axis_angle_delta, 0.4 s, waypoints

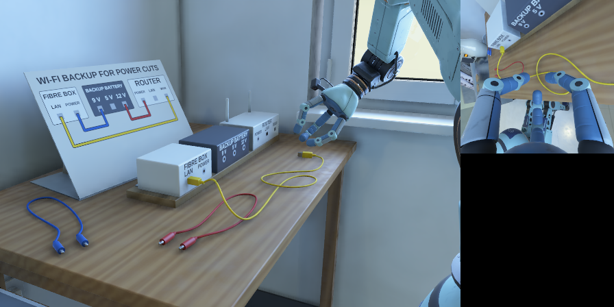R 274 -462 892, 62 40 -67, -56 -37 -74, 31, tips 0 -23 147, 20 12 146, -20 12 146. Base. Camera 121 514 1144, 32 -90 -29, -94 -33 0

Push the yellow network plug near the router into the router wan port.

position: 0.0 -0.1 -0.1; rotation: 0.96 -0.20 0.21 0.1; gripper: 3.1; thumb: 0.0 0.0 0.0; index: 0.0 0.0 0.0; middle: 0.0 0.0 0.0
base: 1.5 -4.9 -1.9
